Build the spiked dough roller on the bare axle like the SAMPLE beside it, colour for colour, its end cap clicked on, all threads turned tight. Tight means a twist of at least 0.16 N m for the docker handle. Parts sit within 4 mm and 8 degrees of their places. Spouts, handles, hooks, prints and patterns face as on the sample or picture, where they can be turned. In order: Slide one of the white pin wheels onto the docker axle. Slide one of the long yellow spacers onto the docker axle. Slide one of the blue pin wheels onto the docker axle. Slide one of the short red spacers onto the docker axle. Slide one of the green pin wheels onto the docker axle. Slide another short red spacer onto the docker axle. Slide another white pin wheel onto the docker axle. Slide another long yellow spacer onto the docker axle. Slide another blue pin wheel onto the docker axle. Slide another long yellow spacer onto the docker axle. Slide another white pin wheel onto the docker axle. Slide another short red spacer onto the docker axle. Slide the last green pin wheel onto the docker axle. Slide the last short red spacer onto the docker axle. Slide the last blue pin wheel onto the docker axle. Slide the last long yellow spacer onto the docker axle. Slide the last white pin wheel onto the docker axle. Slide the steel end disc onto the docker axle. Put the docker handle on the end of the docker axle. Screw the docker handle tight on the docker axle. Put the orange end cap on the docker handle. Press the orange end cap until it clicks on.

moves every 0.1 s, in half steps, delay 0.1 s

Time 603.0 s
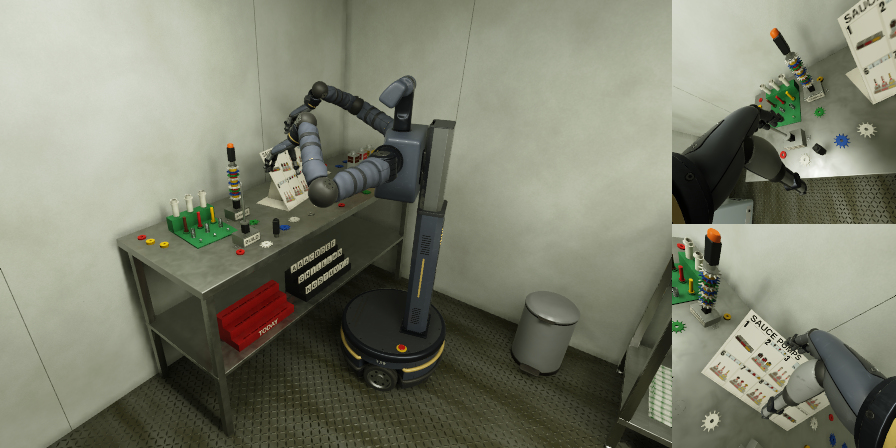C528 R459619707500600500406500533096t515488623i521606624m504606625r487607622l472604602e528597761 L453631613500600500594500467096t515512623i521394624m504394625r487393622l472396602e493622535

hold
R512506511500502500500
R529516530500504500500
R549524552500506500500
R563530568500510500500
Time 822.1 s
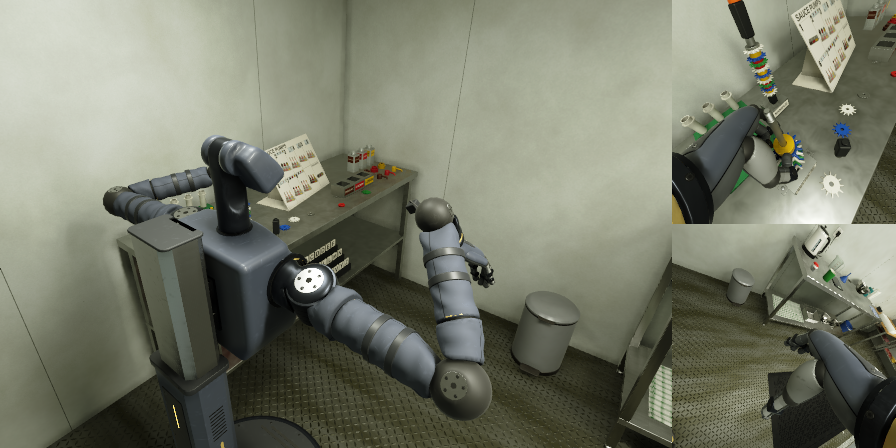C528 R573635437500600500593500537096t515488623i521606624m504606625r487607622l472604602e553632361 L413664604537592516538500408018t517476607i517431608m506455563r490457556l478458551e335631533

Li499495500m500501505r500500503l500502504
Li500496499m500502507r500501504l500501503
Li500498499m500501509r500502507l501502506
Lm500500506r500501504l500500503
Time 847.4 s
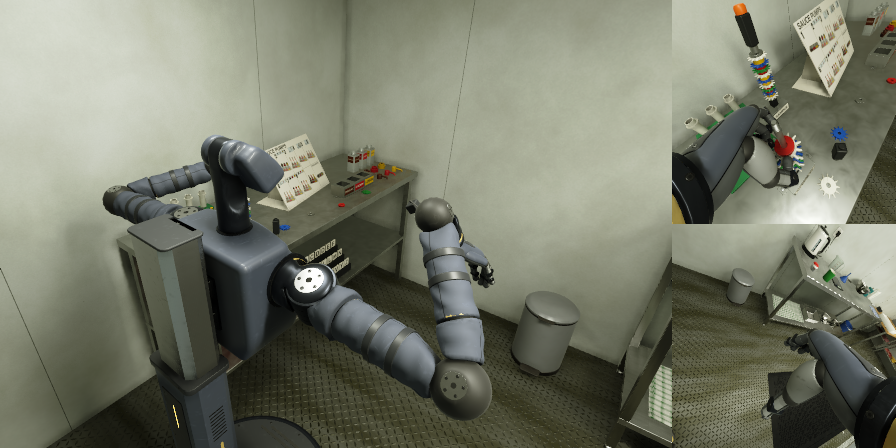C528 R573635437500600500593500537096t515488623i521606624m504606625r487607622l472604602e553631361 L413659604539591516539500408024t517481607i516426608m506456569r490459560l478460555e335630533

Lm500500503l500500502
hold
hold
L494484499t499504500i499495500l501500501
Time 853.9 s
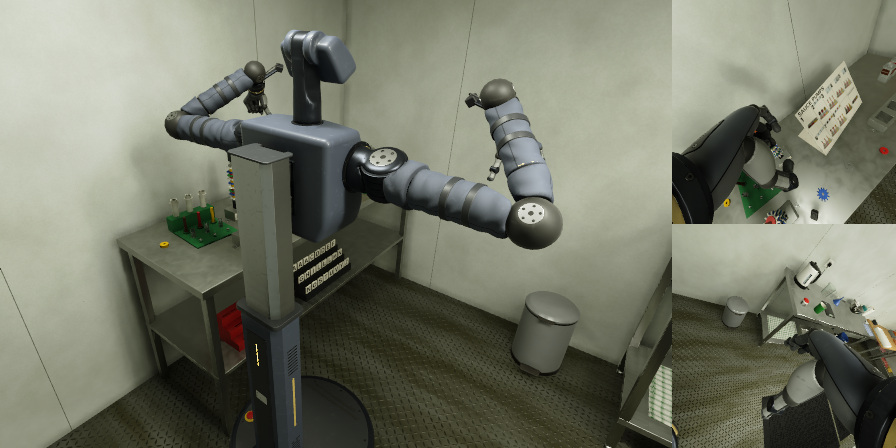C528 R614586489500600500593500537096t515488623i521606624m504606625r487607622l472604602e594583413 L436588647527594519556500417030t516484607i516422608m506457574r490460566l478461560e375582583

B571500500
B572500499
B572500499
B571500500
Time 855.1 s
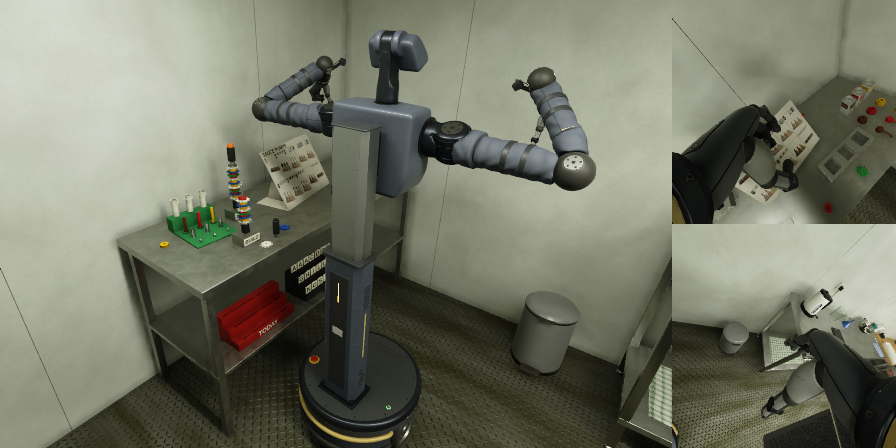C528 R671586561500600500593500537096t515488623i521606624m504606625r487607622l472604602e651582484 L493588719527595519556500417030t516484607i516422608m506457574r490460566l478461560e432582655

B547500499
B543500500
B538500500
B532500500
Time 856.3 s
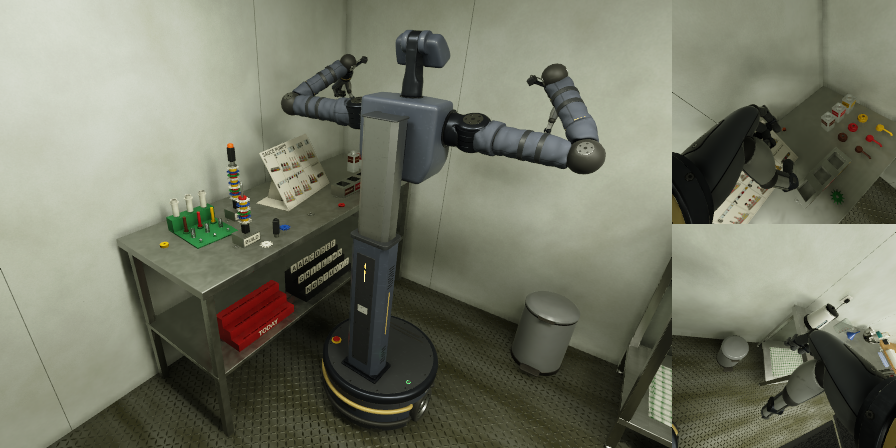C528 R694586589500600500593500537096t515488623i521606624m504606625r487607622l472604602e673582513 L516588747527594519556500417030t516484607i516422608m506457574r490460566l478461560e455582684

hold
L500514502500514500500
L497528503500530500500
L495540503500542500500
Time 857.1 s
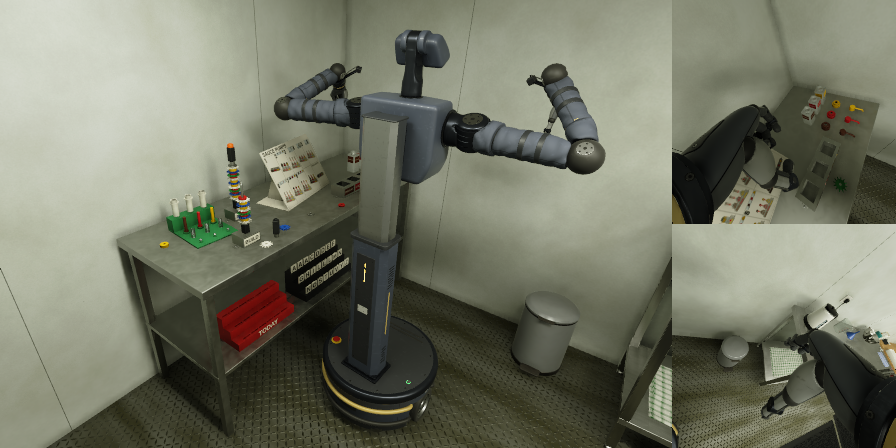C528 R694586589500600500593500537096t515488623i521606624m504606625r487607622l472604602e673583513 L516599747532595506519500402030t516484607i516422608m506457574r490460566l478461560e449585671

L527544492500554498500
L530540489500554500500
L532538488500554500500
L536538489500554500500
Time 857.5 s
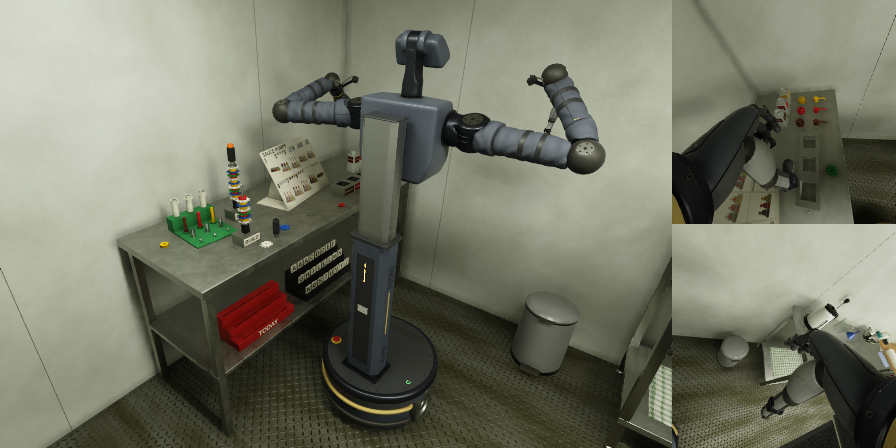C528 R694586589500600500593500537096t515488623i521606624m504606625r487607622l472604602e673583513 L522609745532595493477500403030t516484607i516422608m506457574r490460566l478461560e448587669

L538536489500554500500
L538536489500554500500
L536538489500554500500e516502535
L534540488502554500500
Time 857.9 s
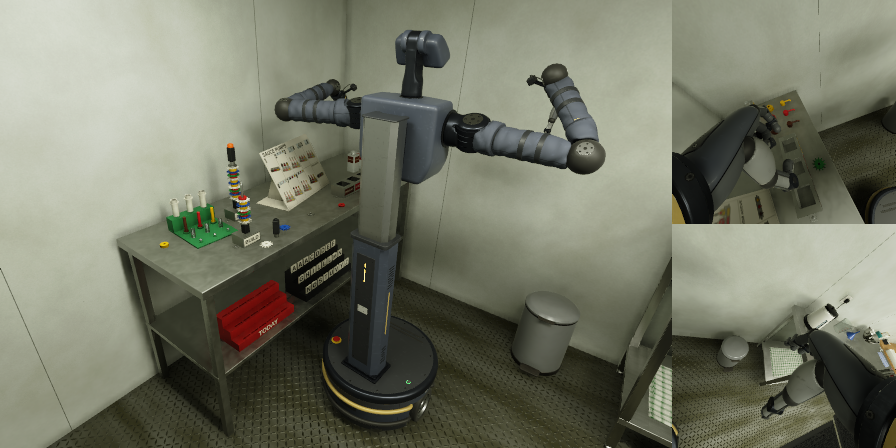C528 R694586589500600500593500537096t515488623i521606624m504606625r487607622l472604602e673583513 L530617742526595480440500420030t516484607i516422608m506457574r490460566l478461560e450586674

L534540490502554500500
L531542491500554500500
L529544493500556500500
L528546495500556500500
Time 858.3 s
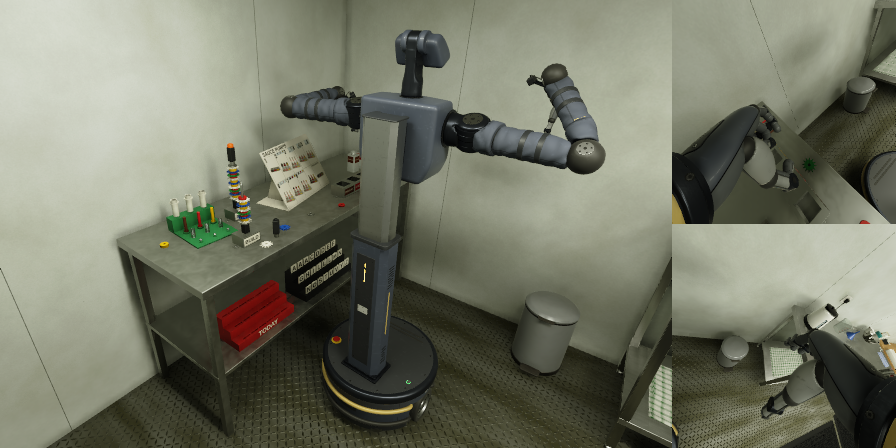C528 R694586589500600500593500537096t515488623i521606624m504606625r487607622l472604602e673582513 L537626739516595472412500452030t516484607i516422608m506457574r490460566l478461560e456585684

L526548494500554500500
L524548496500554500500
L522548495500554500500
L519550497500554500500
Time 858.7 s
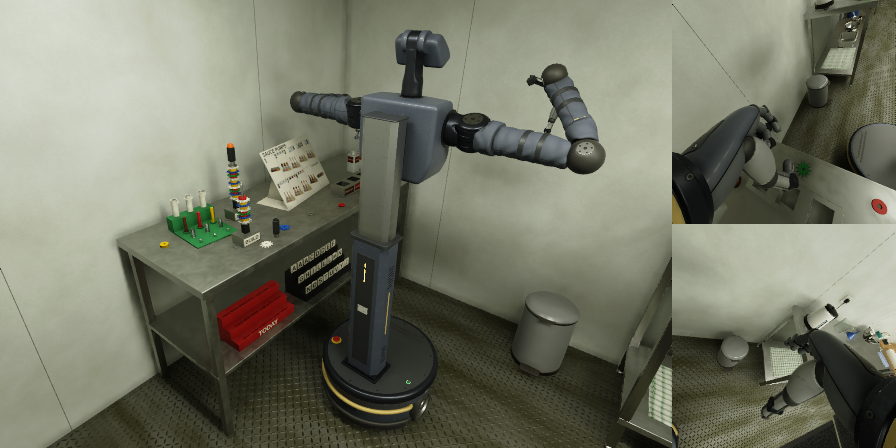C528 R694586589500600500593500537096t515488623i521606624m504606625r487607622l472604602e673582513 L542637738502594467400500492030t516484607i516422608m506457574r490460566l478461560e465582697

L519550497502554500500
L517552498502554500500e563500551
L515552500500554500500e569502546
L513550499500554500500e568508540
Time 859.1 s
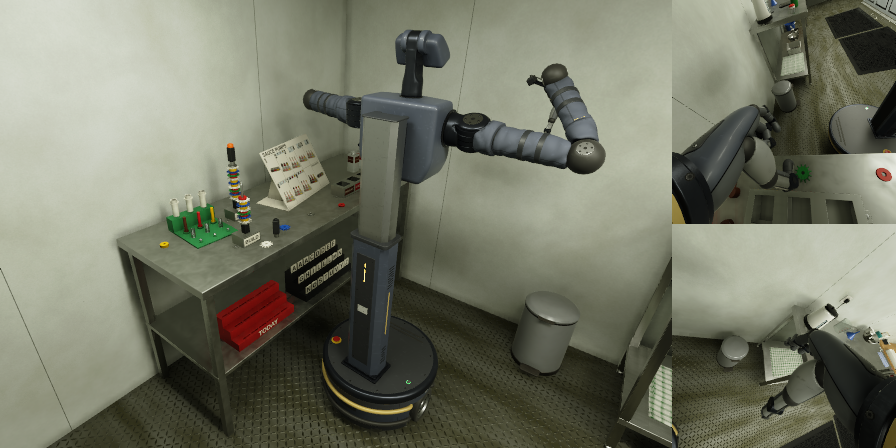C528 R694586589500600500593500537096t515488623i521606624m504606625r487607622l472604602e673582513 L546648737489594469406499534030t516484607i516422608m506457574r490460566l478461560e479582708

L511552499500554500500e569514536
L508552500500554500500
L508552502500554500500
L508552502500554500500
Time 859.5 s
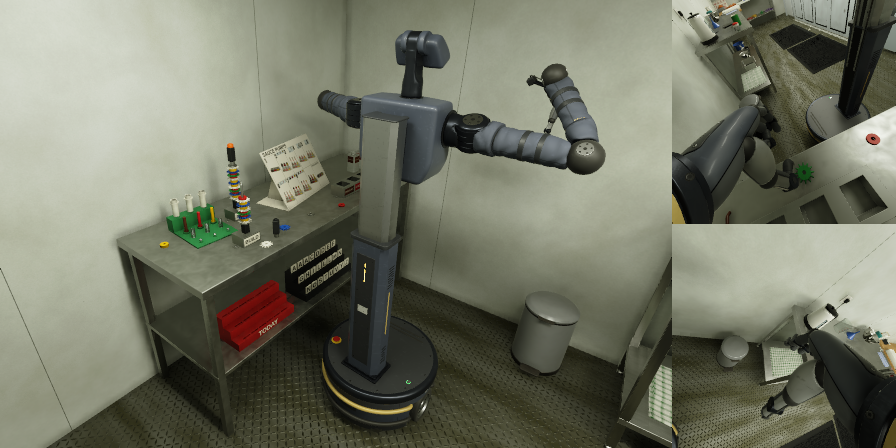C528 R694586589500600500593500537096t515488623i521606624m504606625r487607622l472604602e673583513 L548660737477594476428500569030t516484607i516422608m506457574r490460566l478461560e495585717

L506552501502554500500
L503552503502554499500e563522514
L503552503500554500500e565522510
L501552502500554500500e560524507
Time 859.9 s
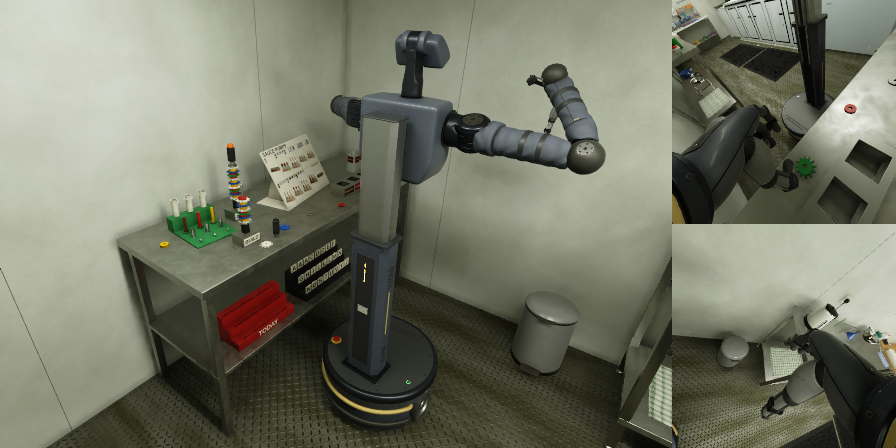C528 R694586589500600500593500537096t515488623i521606624m504606625r487607622l472604602e673583513 L549672738470595488462500592030t516484607i516422608m506457574r490460566l478461560e509590721

L500552502500554500500e553526503
L499552504502554500500e546524499
L499552504502554500500e540522496
L497552503500554500500e536522495
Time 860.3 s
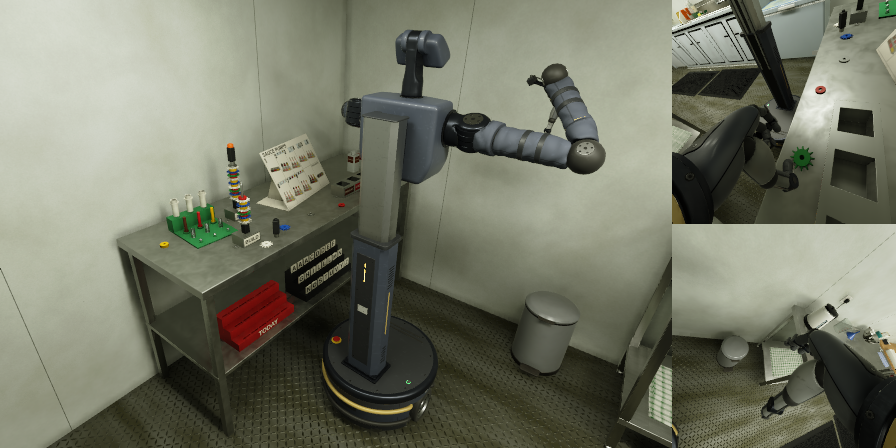C528 R694586589500600500593500537096t515488623i521606624m504606625r487607622l472604602e673582513 L549684740467594501503500600030t516484607i516422608m506457574r490460566l478461560e522596721

L497548503500552500500e532520496
L497538503500540500500e524512496
L500526502500526498500
L500514502500516500500
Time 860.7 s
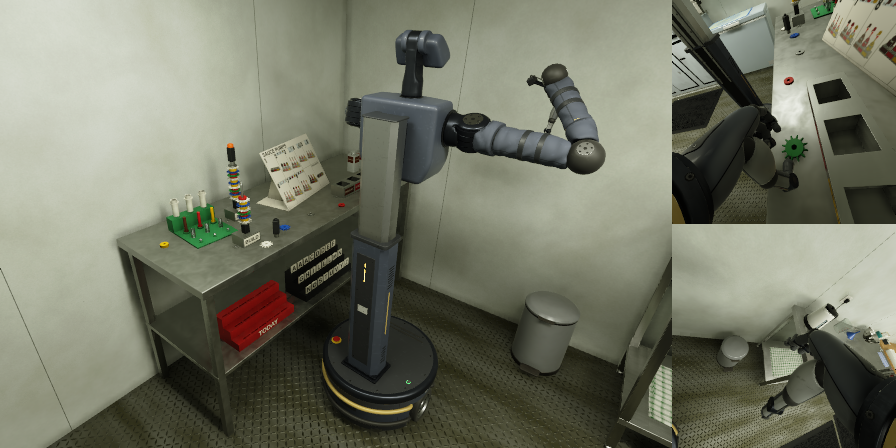C528 R694586589500600500593500537096t515488623i521606624m504606625r487607622l472604602e673582513 L549694741470594513539500592030t516484607i516422608m506457574r490460566l478461560e529600720

L498506500500508500500
L498502500
hold
hold
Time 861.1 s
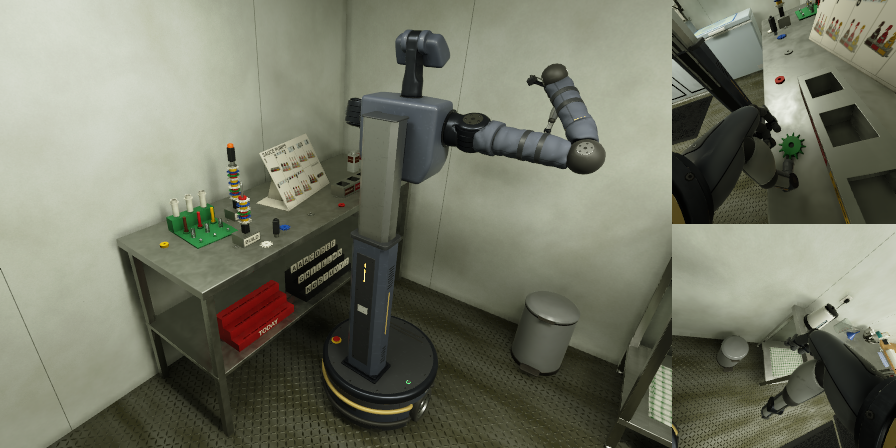C528 R694586589500600500593500537096t515488623i521606624m504606625r487607622l472604602e673582513 L548696741471595515546500589030t516484607i516422608m506457574r490460566l478461560e530601720

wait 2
L498516493500498500500
L495532488500496500500
L493540486500496500500
L494540490
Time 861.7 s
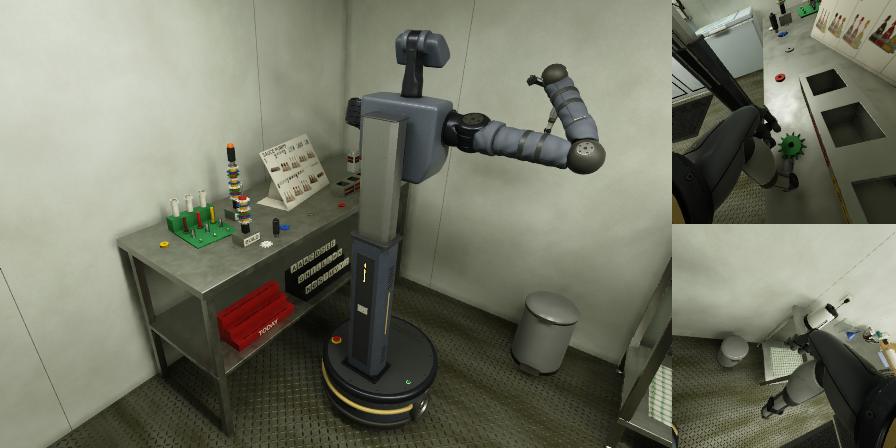C528 R694586589500600500593500537096t515488623i521606624m504606625r487607622l472604602e673582513 L548700740471595514545500589030t516484607i516422608m506457574r490460566l478461560e530604720

L497534495500498500500
L500524498
hold
hold
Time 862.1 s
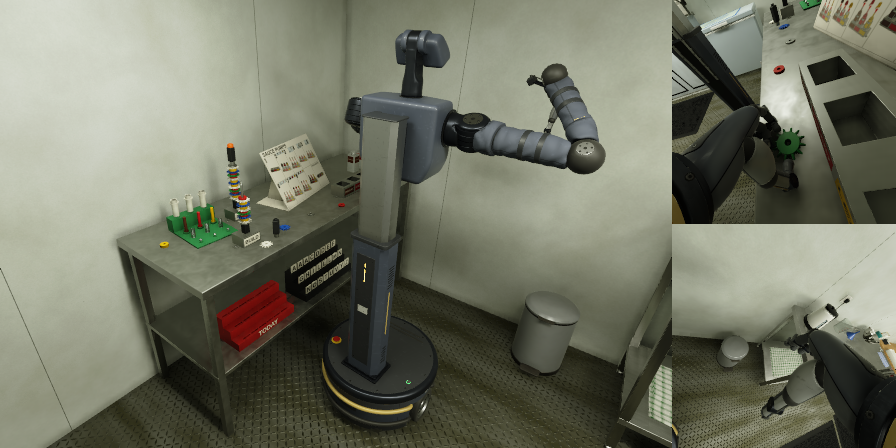C528 R694586589500600500593500537096t515488623i521606624m504606625r487607622l472604602e673582513 L547707739470595514543500590030t516484607i516422608m506457574r490460566l478461560e532609718

hold
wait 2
Lt500497500i501504500
Lt500495500i501510500
Li500505500
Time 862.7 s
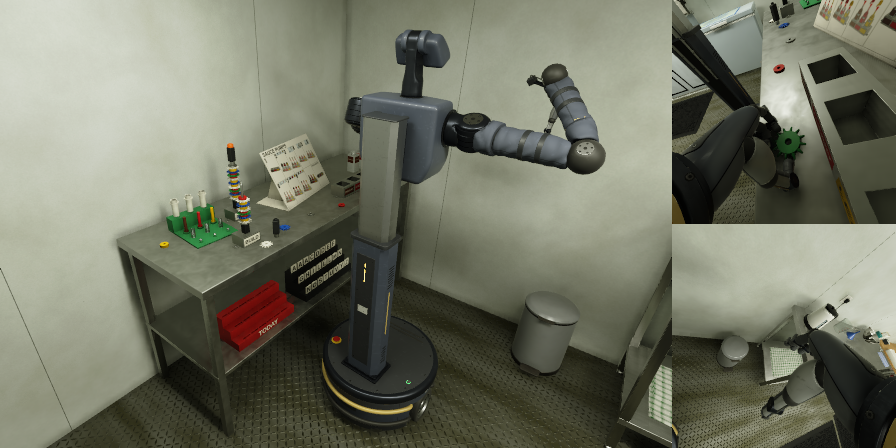C528 R694586589500600500593500537096t515488623i521606624m504606625r487607622l472604602e673582513 L547707738471595514543500590030t516484607i516422608m506457574r490460566l478461560e532609718

L498502500i500500499
Lt500491498i501507497m500500499r500500499l501500499
Lt501483495i503516493m500500497r500500497l501500497
L500502500t502477492i504523490
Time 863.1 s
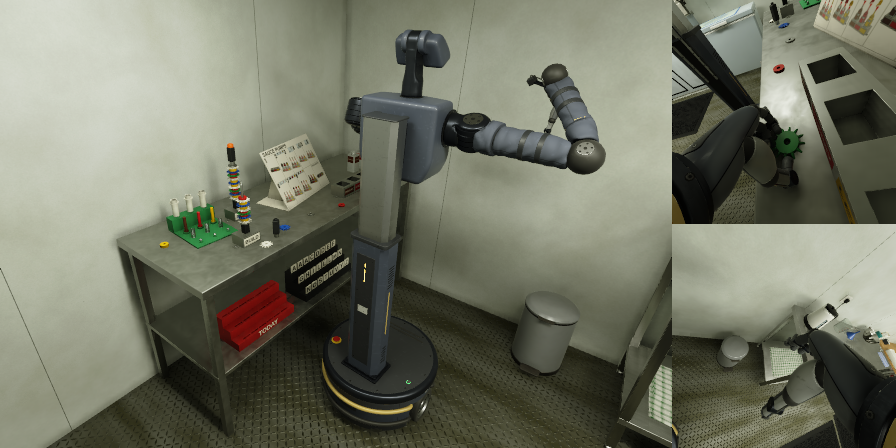C528 R694586589500600500593500537096t515488623i521606624m504606625r487607622l472604602e673582513 L547707738471595514543500590023t516480607i517427607m506457574r490460566l479461560e532609718

Li504520491m500500497r500500497l501500497
Lt502477491i504522490m500500497r500500497l501500497
Lm500500497
Lt501478491m500500497r500500497l500500498
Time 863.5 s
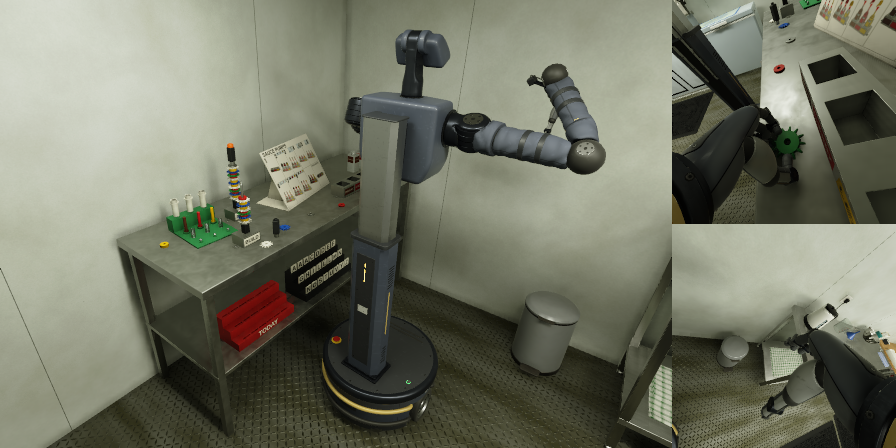C528 R694586589500600500593500537096t515488623i521606624m504606625r487607622l472604602e673582513 L547707738471595514543500590020t518477606i517429607m506456570r490460562l479461556e532609718

L498500500t501479492i504521491m500500497r500500497l500500498
L498482500500502500500t501480492i504520491m500500497l500499498
L500460498500504500500t501480492m500500497r500499498l500499498
L506436485500510500500t500484493i502515493m500500497r500499498e475446518
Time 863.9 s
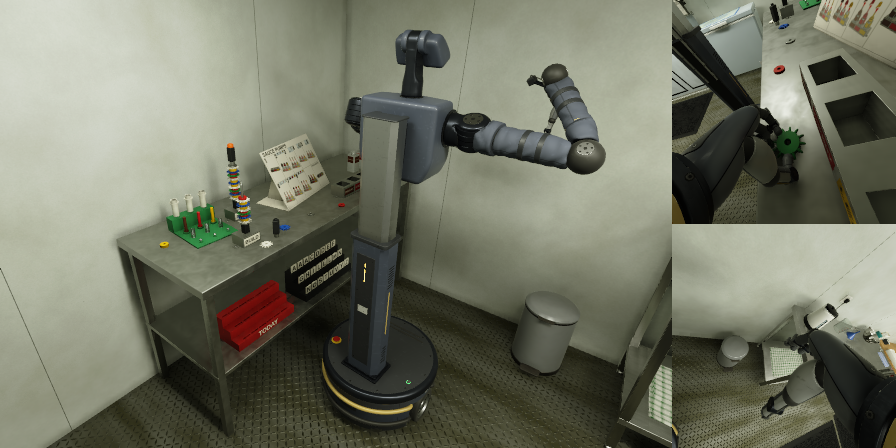C528 R694586589500600500593500537096t515488623i521606624m504606625r487607622l472604602e673582513 L547706738471595514544500590019t518477607i517430607m506456566r491460559l479461553e531608718

L513420466500520500500t500489495i501511496m500500497r500499498l500499498e473430518
L517420449500528500500t499493497i500508498r499499498
L520428437500532502500t499492496i502508497m500499499l500499499
L517438426500532502500t499491496i502509497m500498499r499498499
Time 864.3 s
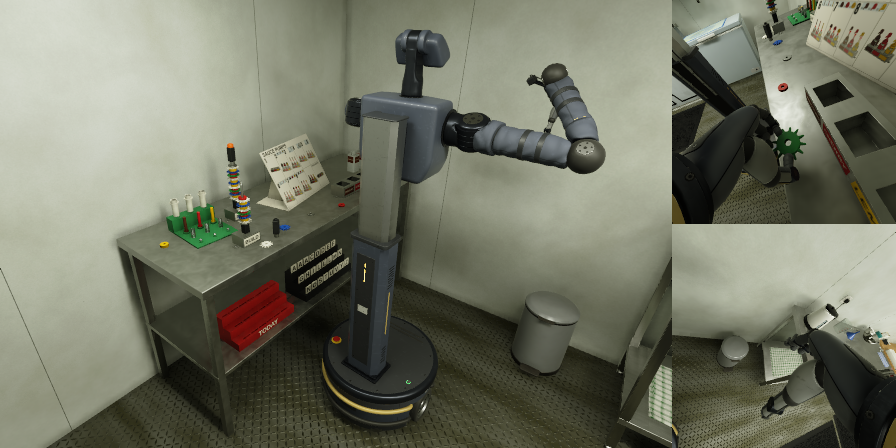C528 R694586589500600500593500537096t515488623i521606624m504606625r487607622l472604602e673582513 L550690732474595519556499583019t519477607i517430607m506456563r490459556l479459551e525594722

L516446420500532500500t499490496l500499500
L513452417498532500500t499489496i501510496m500499500e503470503
L509454418498528501500i501511496e516472502
L507464432500520502500e514482502
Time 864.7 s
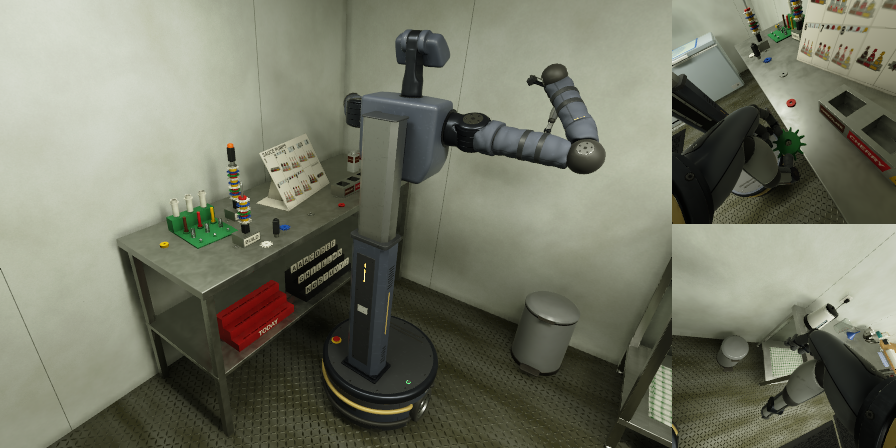C528 R694586589500600500593500537096t515488623i521606624m504606625r487607622l472604602e673582513 L554677715479595525575499566020t519478607i517430607m506454562r490457555l478458551e523586722

L504476452500512502500
L501490473t498491497i501508497
Lt498495498i501504499
Lt498496498i500503499
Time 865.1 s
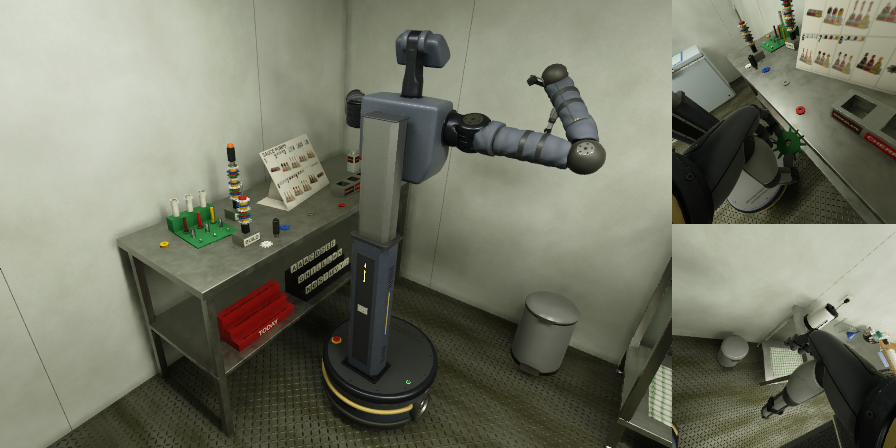C528 R694586589500600500593500537096t515488623i521606624m504606625r487607622l472604602e673582513 L555671703481594528582500557020t519478607i517431607m506454562r490457556l478458551e526584723

hold
Lm500501501
B500500503
Li501505498 B500500509
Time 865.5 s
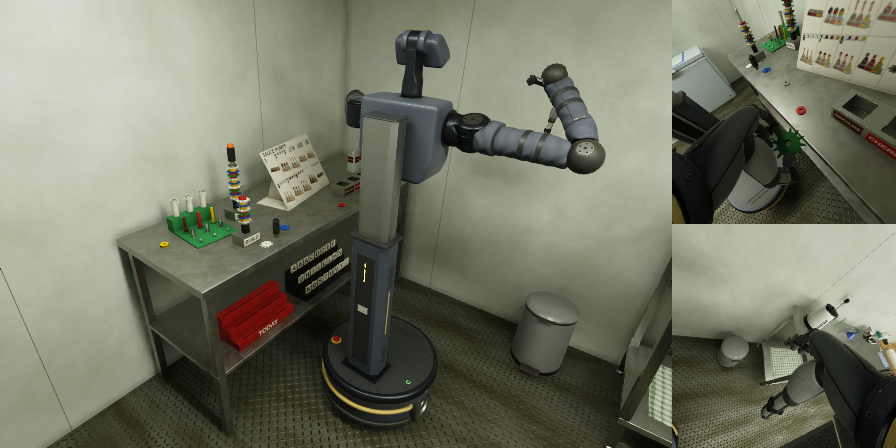C528 R694586589500600500593500537096t515488623i521606624m504606625r487607622l472604602e673582513 L554671703481594527582500557021t518478607i517429608m506455562r490457556l478458551e526584723

B500500517
L500500502t499495498 B500500524
L498500501 B500500530
R500500502 B500500536
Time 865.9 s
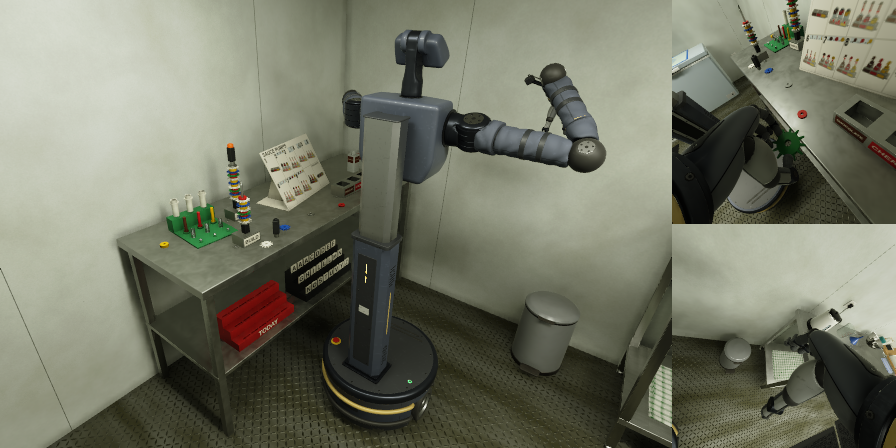C528 R694586595500600500591500541096t515488623i521606624m504606625r487607622l472604602e677583518 L549671703480594526579500561020t518478607i517430607m506455563r490457556l478458551e520584721

R500500502 Li501506498 B500500541
B500500547
B500500553
B500500558
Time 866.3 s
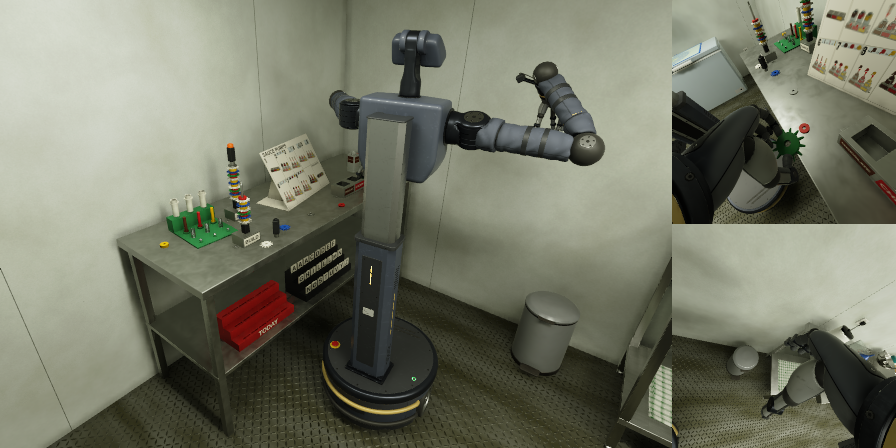C528 R693586612500600500585500552096t515488623i521606624m504606625r487607622l472604602e685582534 L535671701477594523571500571020t518478607i517430607m506455563r490457556l478458551e504584715

L498500500 B500500562
B500500566
R498500501 B500500570
B500500573
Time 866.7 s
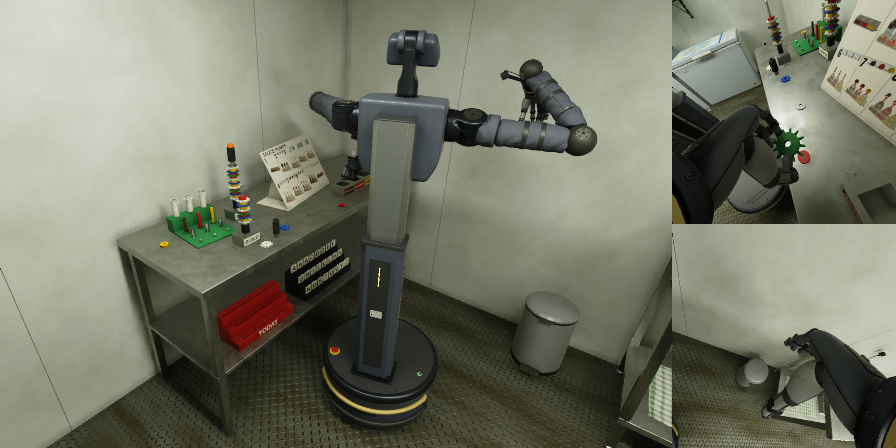C528 R686586638500600500574500567096t515488623i521606624m504606625r487607622l472604602e694582559 L515671695473594518556500583020t518478607i517430607m506455563r490457556l478458551e481584702

B500500576
L498500500 B500500579
B500500581
B500500582
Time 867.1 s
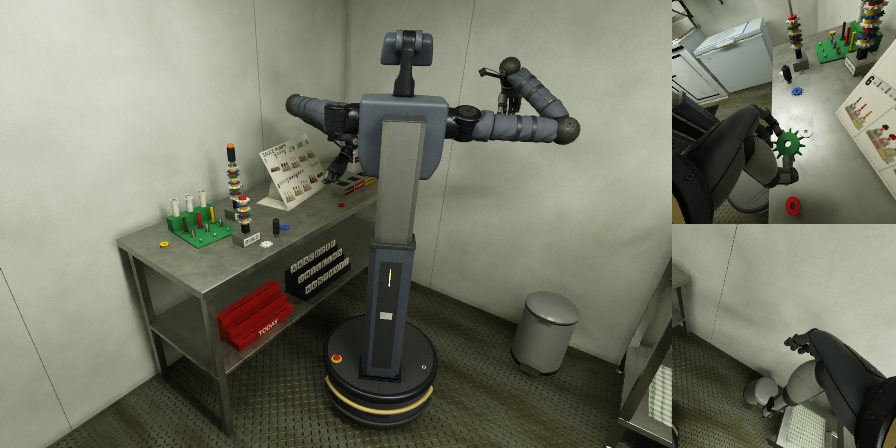C528 R672586666500600500556500583096t515488623i521606624m504606625r487607622l472604602e698582592 L492671681469594511535500594020t518478607i517430607m506455563r490457556l478458551e457584681

B500500582
B500500583
B500500583
B500500582
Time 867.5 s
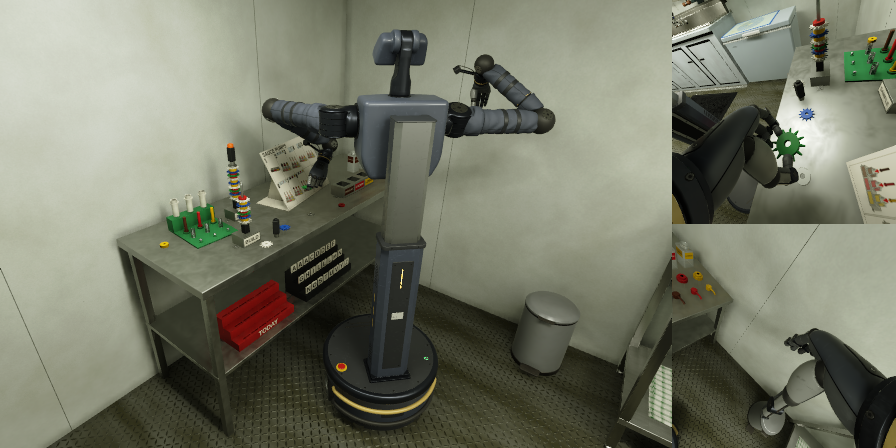C528 R649586692500600500533500594096t515488623i521606624m504606625r487607622l472604602e693582627 L471671661467594503510500599020t518478607i517430607m506455563r490457556l478458551e438584652

B500500580
B500500578
B500500576
B500500573
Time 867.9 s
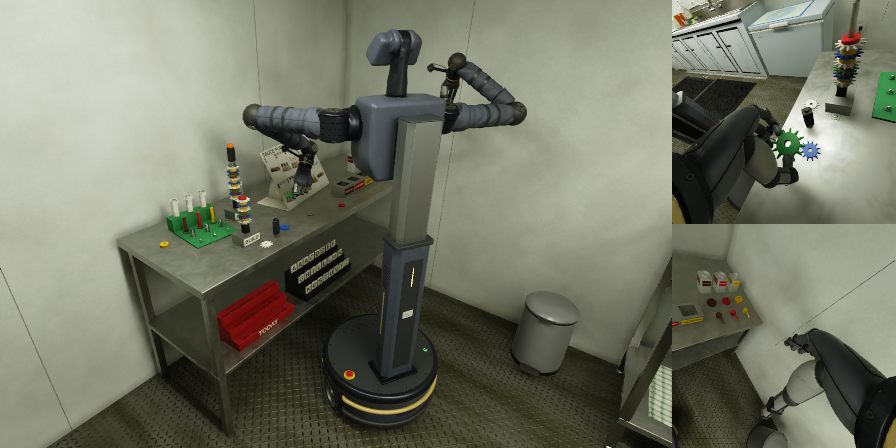C528 R621586712500600500509500600096t515488623i521606624m504606625r487607622l472604602e680582659 L456671638467594495485500599020t518478607i517430607m506455563r490457556l478458551e426584620

B500500569
B500500565
B500500561
B500500556
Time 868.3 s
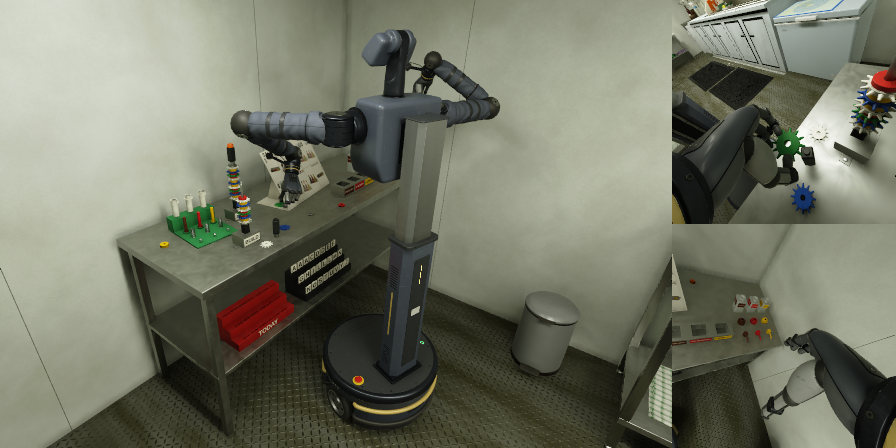C528 R593586722500600500487500599096t515488623i521606624m504606625r487607622l472604602e663582684 L449671614469594488464500593020t518478607i517430607m506455563r490457556l478458551e423584591

R502498500 B500500551
B500500545
R502500499 L501500502 B500500540
B500500534
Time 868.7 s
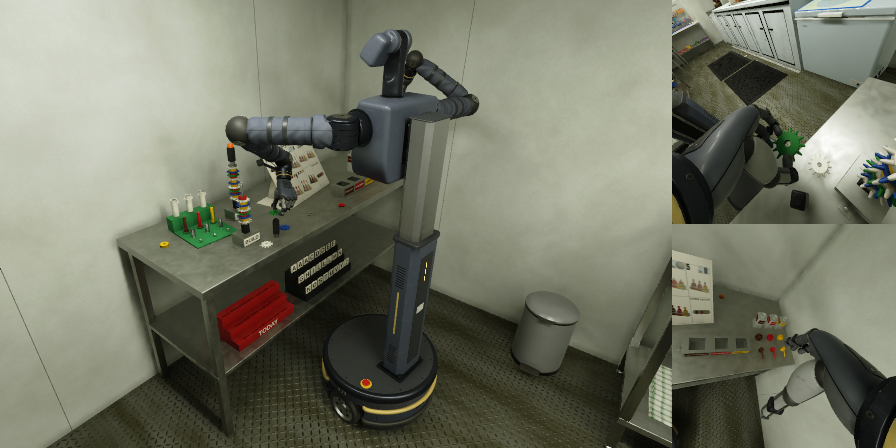C528 R572586726500600500472500596096t515488623i521606624m504606625r487607622l472604602e646582699 L446671596472594483450500586020t518478607i517430607m506455563r490457556l478458551e425584569

R502500500 B500500528
B500500521
R502500500 B500500514
L500498502 B500500507
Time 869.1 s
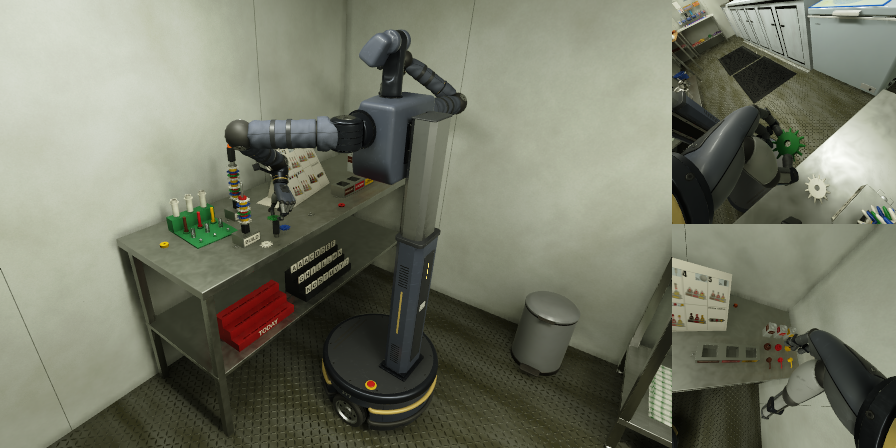C528 R560586727500600500463500593096t515488623i521606624m504606625r487607622l472604602e637582706 L447671587473594481442500582020t518478607i517430607m506455563r490457556l478458551e427584558

hold
R502500500
hold
hold
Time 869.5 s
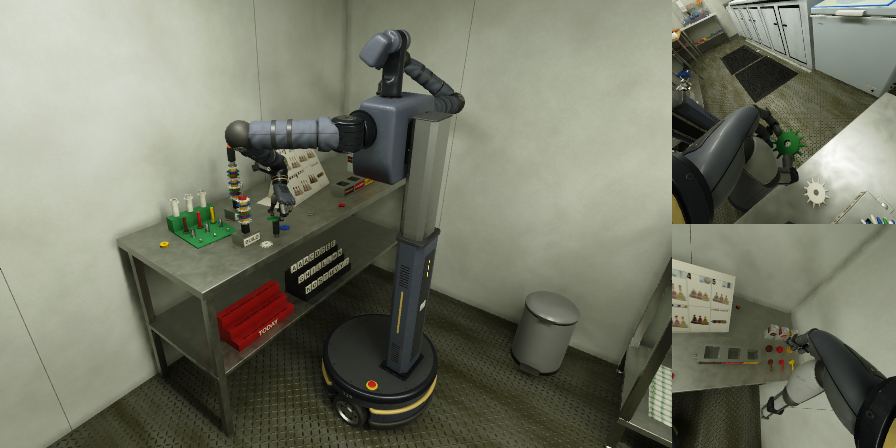C528 R559586727500600500462500592096t515488623i521606624m504606625r487607622l472604602e635582707 L447671585473594480441500581020t518478607i517430607m506455563r490457556l478458551e428584556

hold
L500478516500502500500
L497454534500506500500
L485436550500512500500
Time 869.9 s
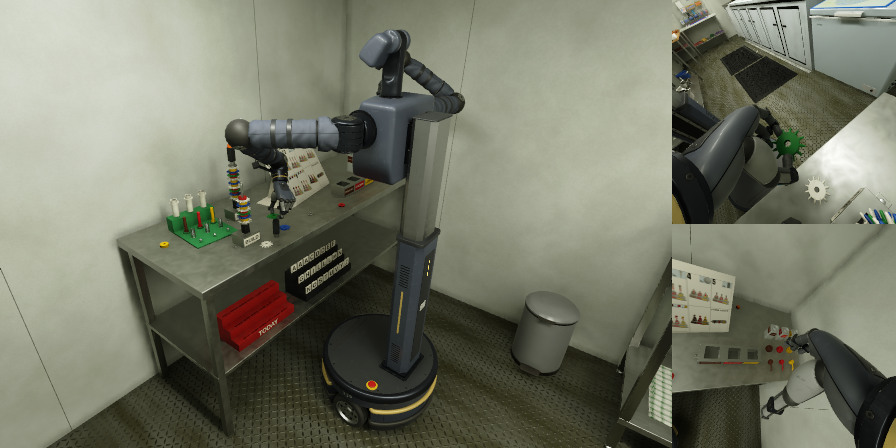C528 R559586727500600500462500592096t515488623i521606624m504606625r487607622l472604602e635582707 L446668588473594481442500582020t518478607i517430607m506455563r490457556l478458551e428583557

L470430561500516500500
L455428563500516500500e505456538
L446430558500518500500t499493498i501507498
L439432553500518500500t500495498i501506498
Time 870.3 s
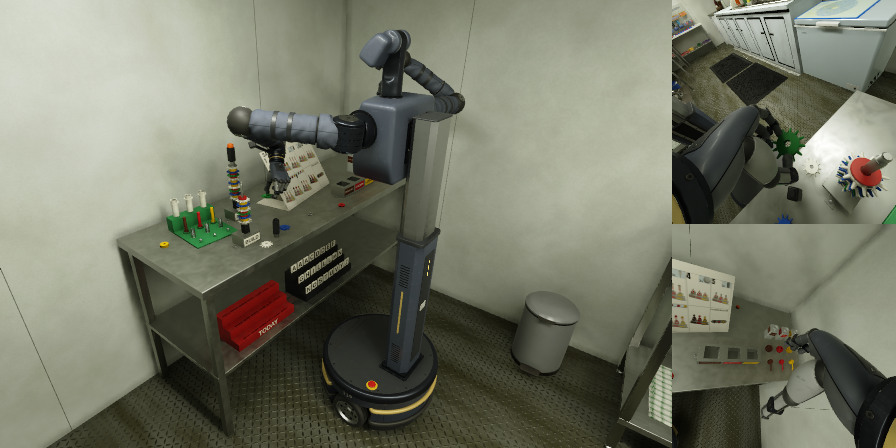C528 R559586727500600500462500593096t515488623i521606624m504606625r487607622l472604602e635582707 L439652601471594484452500588020t518478607i517430607m506455563r490457556l478458551e428575564

L437436544500516500500t500494498e509456523
L448452528500510500500e511450521
L463468515500506502500t499495498
L478482507
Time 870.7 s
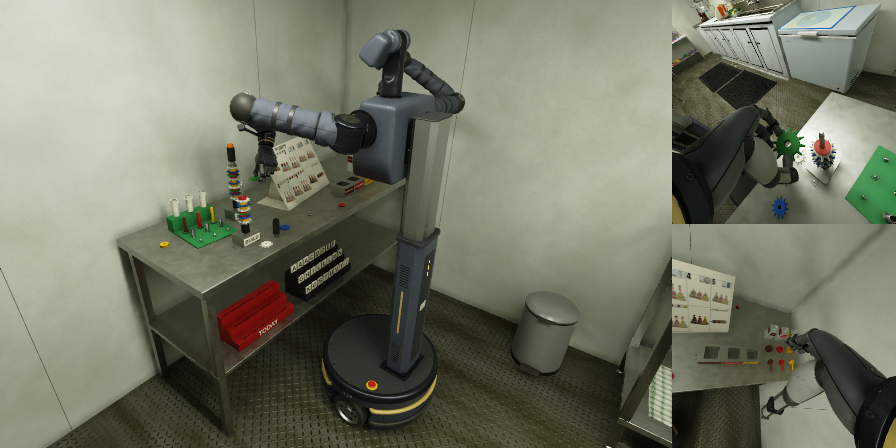C528 R559586727500600500462500592096t515488623i521606624m504606625r487607622l472604602e635582707 L426640610471595487461500592020t518478607i517430607m506455563r490457556l478458551e430566570

L487490503500502500500
hold
hold
hold
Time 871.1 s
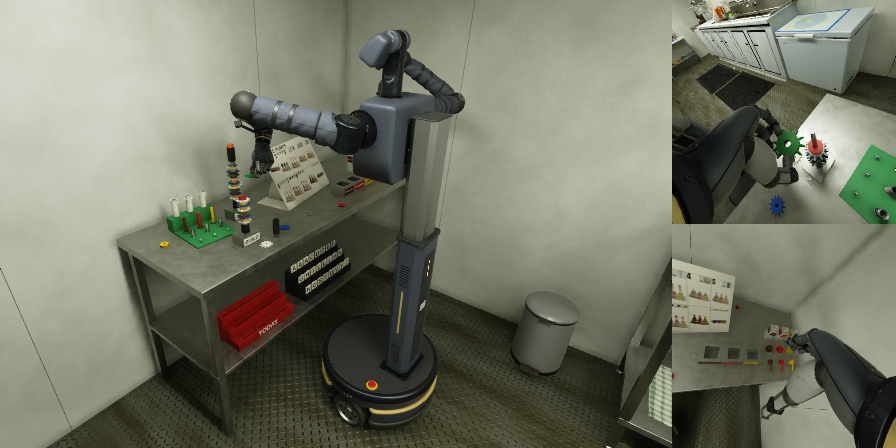C528 R559586727500600500462500592096t515488623i521606624m504606625r487607622l472604602e635582707 L424638610470595487462500593020t518478607i517430607m506455563r490457556l478458551e431564570

L500500500
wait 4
L483500487506500501500
L465500477510498502500
L458500471510498501500
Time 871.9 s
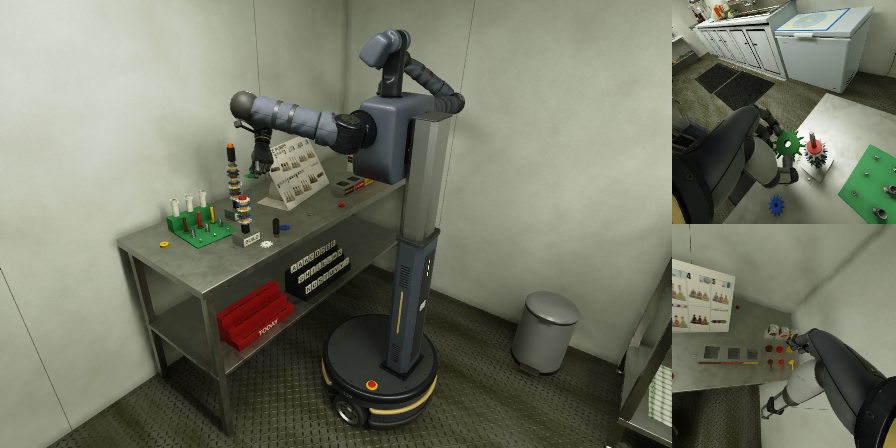C528 R559586727500600500462500592096t515488623i521606624m504606625r487607622l472604602e635582707 L422638610470595489463499593020t518478607i517430607m506455563r490457556l478458551e430564568

L459502473508498500500
L473508483
L489514495502500500500
L500520502e500504502
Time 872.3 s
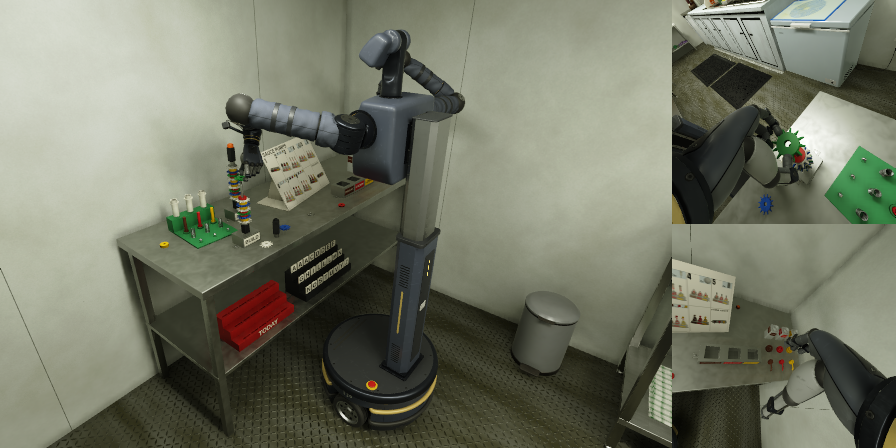C528 R559586726500600500462500592096t515488623i521606624m504606625r487607622l472604602e635582707 L414639604470595494461493592020t518478607i517430607m506455563r490457556l478458551e430565561

L502524500e499506504
L500526500e499510506
L499524498e499510506
L500516500
